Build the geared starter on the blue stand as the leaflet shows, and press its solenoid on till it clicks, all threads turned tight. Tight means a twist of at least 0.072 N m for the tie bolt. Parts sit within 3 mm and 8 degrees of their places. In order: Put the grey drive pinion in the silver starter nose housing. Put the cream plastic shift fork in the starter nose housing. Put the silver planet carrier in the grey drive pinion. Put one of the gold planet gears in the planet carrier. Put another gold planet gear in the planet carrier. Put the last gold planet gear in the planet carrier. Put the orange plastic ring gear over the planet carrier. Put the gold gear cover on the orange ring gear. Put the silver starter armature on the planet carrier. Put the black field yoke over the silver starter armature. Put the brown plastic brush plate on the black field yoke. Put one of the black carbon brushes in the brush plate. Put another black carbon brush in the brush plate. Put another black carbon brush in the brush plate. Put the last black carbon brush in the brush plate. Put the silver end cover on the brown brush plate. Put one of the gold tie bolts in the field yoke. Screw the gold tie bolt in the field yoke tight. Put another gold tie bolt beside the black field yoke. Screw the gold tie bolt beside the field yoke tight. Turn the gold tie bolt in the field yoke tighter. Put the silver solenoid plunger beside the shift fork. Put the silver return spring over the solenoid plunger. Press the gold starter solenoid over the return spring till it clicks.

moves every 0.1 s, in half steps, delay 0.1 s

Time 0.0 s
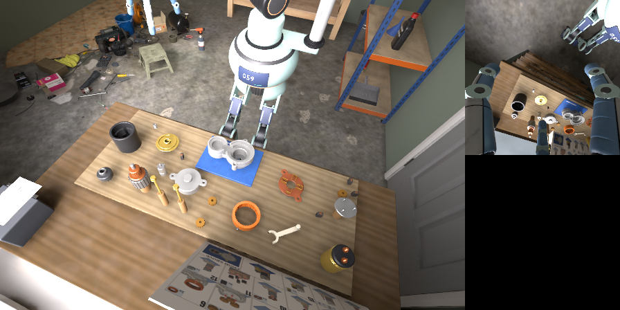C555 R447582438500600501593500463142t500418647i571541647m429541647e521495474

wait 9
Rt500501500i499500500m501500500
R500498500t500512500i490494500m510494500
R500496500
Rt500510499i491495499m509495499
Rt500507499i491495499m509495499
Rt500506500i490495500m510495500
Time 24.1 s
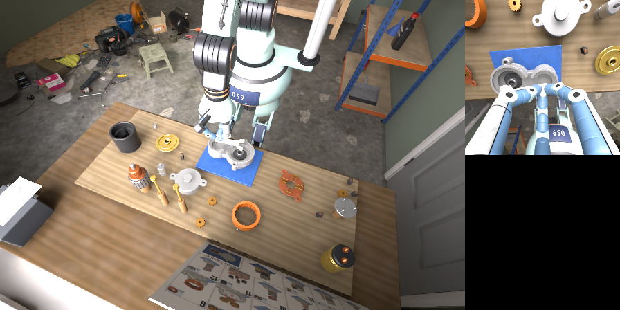C555 R497627361500600499446501584006t500490646i510506646m491506646e514503419

R498504501500502500500t500510495i487493493m512493493
hold
hold
hold
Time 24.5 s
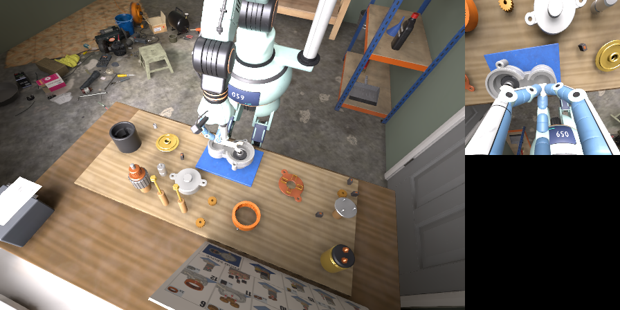C555 R497629361500600499449501586006t500490646i511506646m490506646e513503418

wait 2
R502510499498506501500
R504518498496510502500
R504514498498506501500
R502506499500502500500
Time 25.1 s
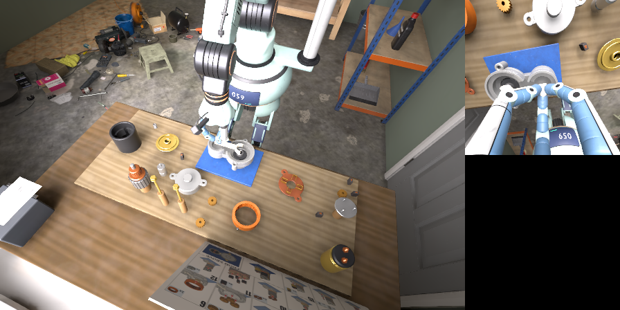C555 R497631361499600498452501588006t500490646i511506646m490506646e513504418

hold
hold
hold
R500504500
R500510500
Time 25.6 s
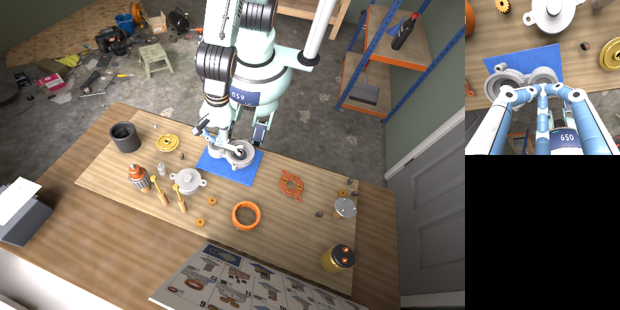C555 R497632361499600498453501588006t500490646i511506646m490506646e513504417

R498512501
R498512501
R501510502
R501510502
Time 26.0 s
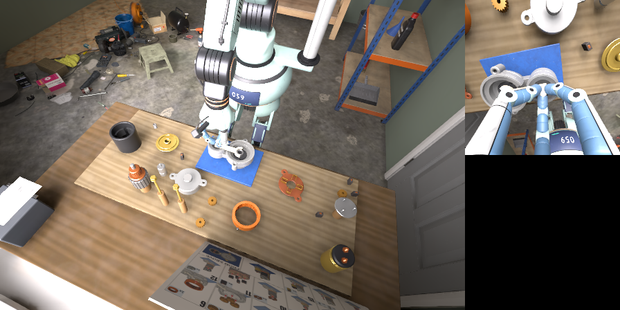C555 R497634361499600498453501588006t500490646i511506646m490506646e513505415

R500506500
hold
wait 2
Rt500505498i493496497m506496497
Rt500500499i499500500m501500500
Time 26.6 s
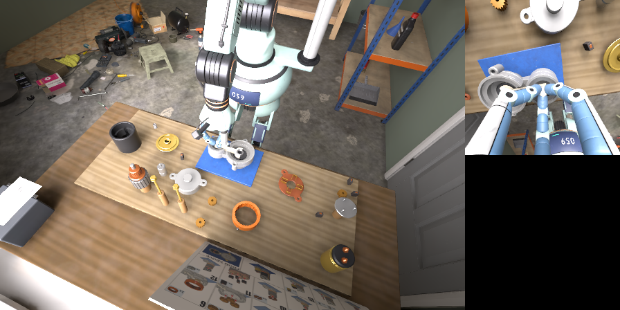C555 R497635361499600498453501588006t500490646i511506646m490506646e512505415

Rt500498500i502501500m498501500
Rt500496500i503502500m497502500
Rt500497500
hold
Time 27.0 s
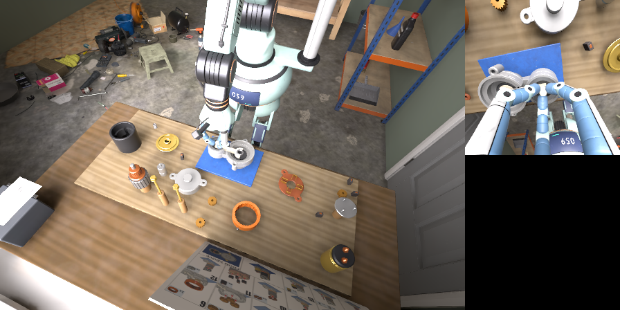C555 R497635361499600498453501588012t500486647i513508646m488507646e512505415

Rt500498500
Rm499500500
R500494500
R500484500
R500482500
R500490500
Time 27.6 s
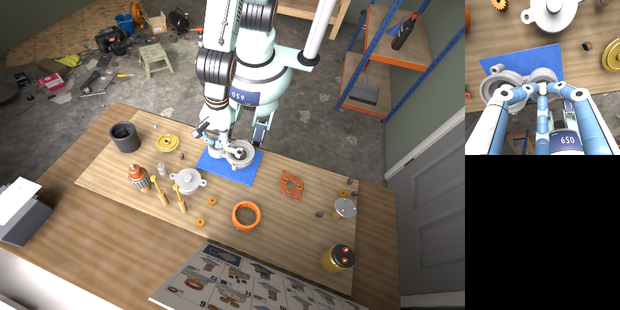C555 R497634361499600498453501588016t500484647i514508647m486508647e513505416

hold
hold
hold
hold
R514490492500498500500t500488500i510506500m489506500
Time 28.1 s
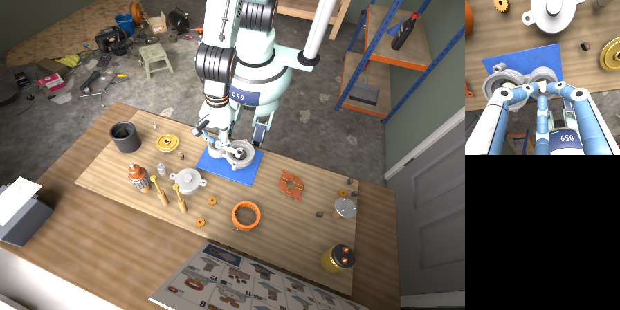C555 R497633361499600498453501588016t500484647i514508647m486508647e513504416

R532482483500496500500t500476500i520512500m479512500
R556482468500492500500t500478500i520511500m480512500
R578488457500488500500
R592492449502486499500
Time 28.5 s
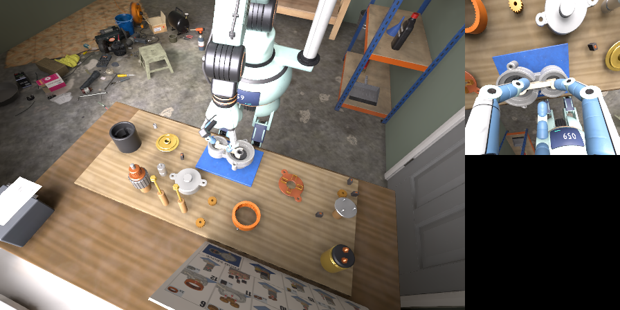C555 R504630357499600498450501587053t500464647i529517647m470517647e516504417

R596496445502486499500
R596500445499486498500t500499500
R597500447499486498500
R597500447499486498500
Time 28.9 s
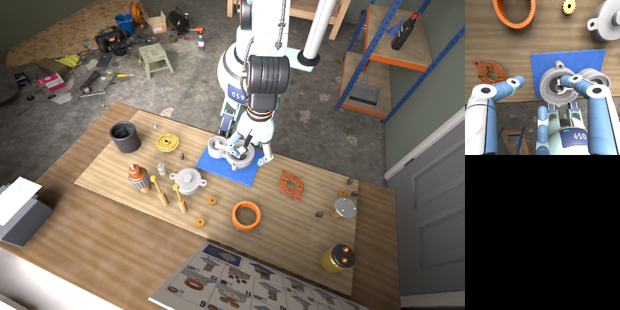C555 R524629346499600499441500581065t500459647i535520647m465521647e523507410

R596500445499486498500
R596500445501484497500
R597500447501484497500
R596500445499486498500
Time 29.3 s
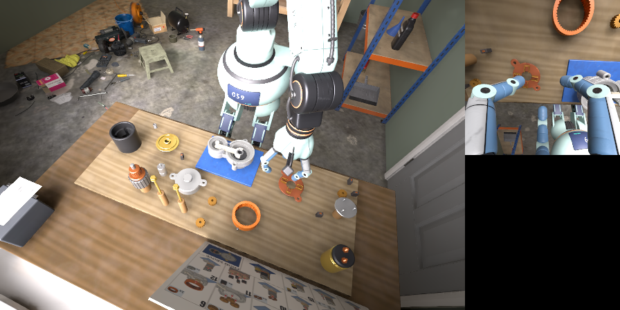C555 R545628334499600500433500574066t500459647i535520647m465521647e531513402

R596500445500486500500
R595502448500486500500
R597504447499486498500
R590508450499486498500
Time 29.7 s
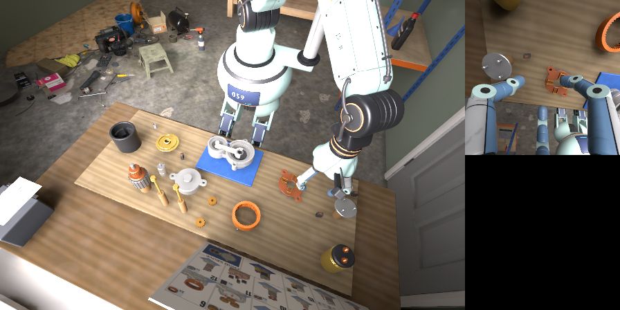C555 R564628324499600500426499567066t500459647i535520647m465521647e542523393

R577512456499488498500
R554514469499492498500
R532516483499496498500
R512512493
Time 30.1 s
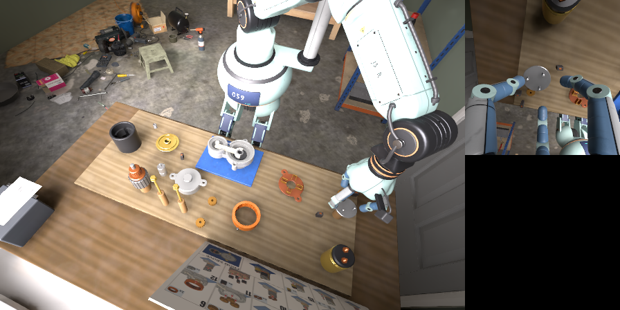C555 R583631313500600501419499559066t500459647i535520647m465521647e551535386

hold
hold
hold
hold
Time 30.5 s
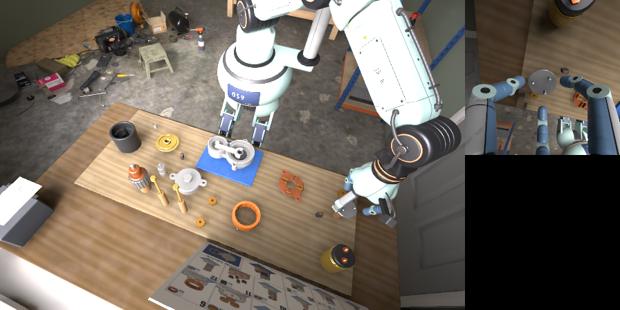C555 R585632312500600500419500559066t500459647i535520647m465521647e552537385

R500500500
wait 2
R500516496500498500500
R500530494
R500534494
R499530498498500501500
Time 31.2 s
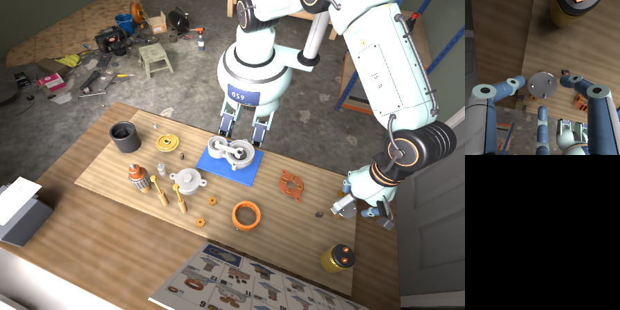C555 R585635312500600500419500558066t500459647i535520647m465521647e552539384

R500518500
hold
hold
R500500500
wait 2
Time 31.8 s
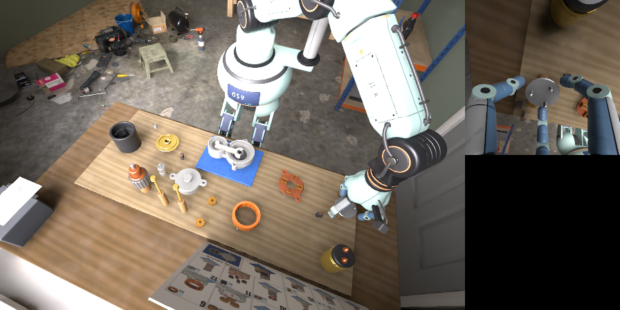C555 R585639311500600500419500558066t500459647i535520647m465521647e553540383

Rt500505500i496498500m504497500
hold
Rt500506500i496498500m504497500
Rt500506500i496498500m504498500
Rt500506500i496498500m500501500
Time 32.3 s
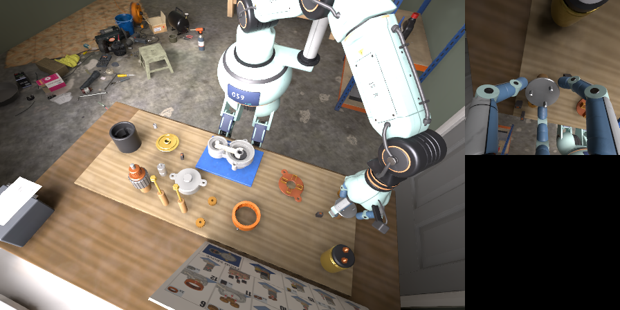C555 R585639311500600500419500558057t500465647i532518647m468518647e553540383

Rt500501500i496497500m500501500
Rt500503499i497498499m504497499
Rt500506498i493496498m510494498
Rt500508497i492495497m511493497
hold
Rt500507498i492496497
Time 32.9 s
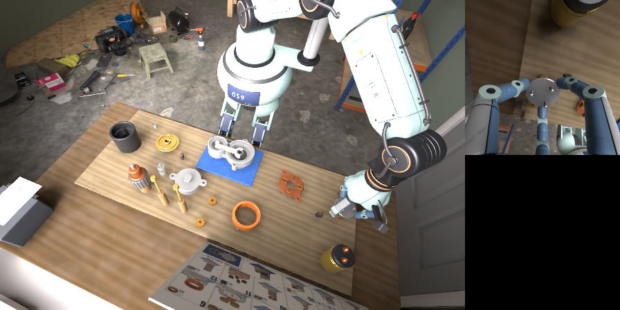C555 R585639311500600500419500558053t500467646i530517647m469518647e553540383

Rm509494497
hold
hold
R500482500
R500462500
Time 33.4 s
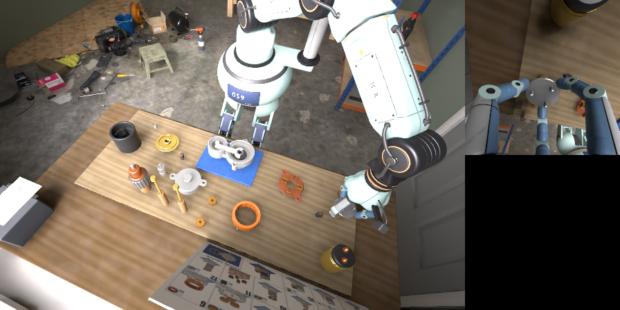C555 R585639311500600500419500558053t500467646i530517646m469518647e553540383

R500448500
R498442501
R493444505
R481448512
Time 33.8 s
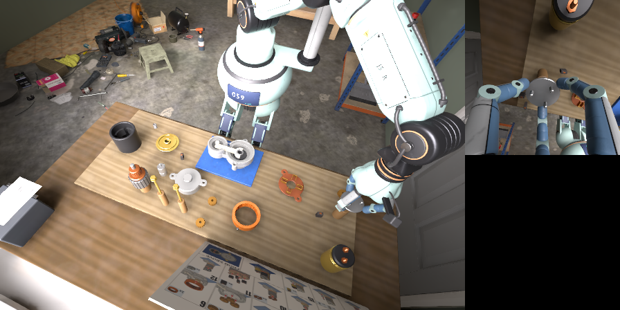C555 R585628311500600499419500558053t500467646i530517646m469518647e552536386

R453462528
R429474542
R414482553
R409486557
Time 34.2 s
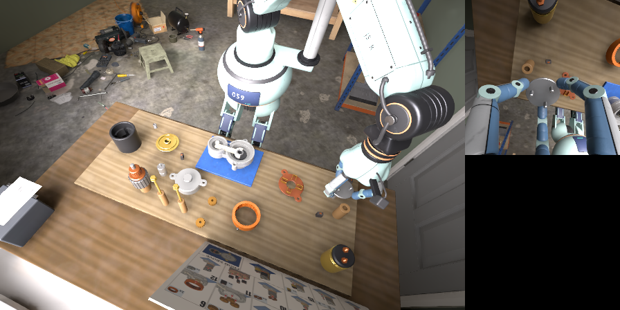C555 R573621318500600499419501558052t500467646i530517646m469518647e546525392

R409490557
R406492556
R408492555
R408492555
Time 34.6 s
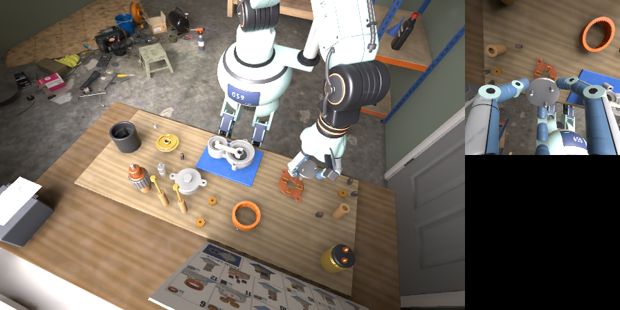C555 R555619329500600499419501558052t500467646i530517646m469518647e535513402

R409492557
R409494557
R408494555
R410496554
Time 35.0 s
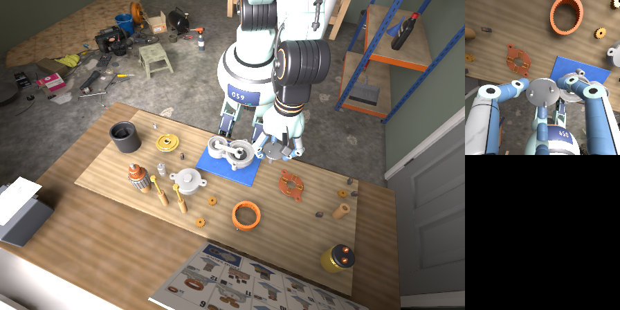C555 R535618341501600499419501558052t500467646i530517646m469518647e526505412

R415500552
R428504545
R453512528
R477518514
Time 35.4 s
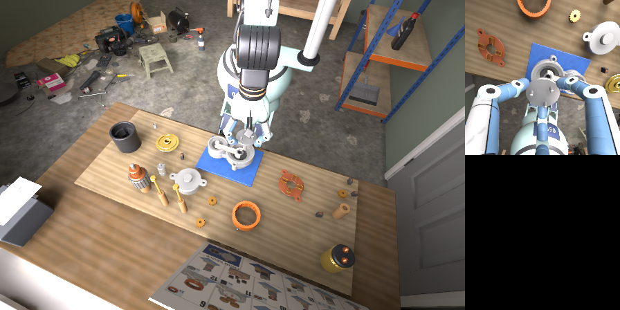C555 R516618353501600499419501558052t500467646i530517646m469518647e520501420

R493514503
hold
Ri492497498m510496497
hold
hold
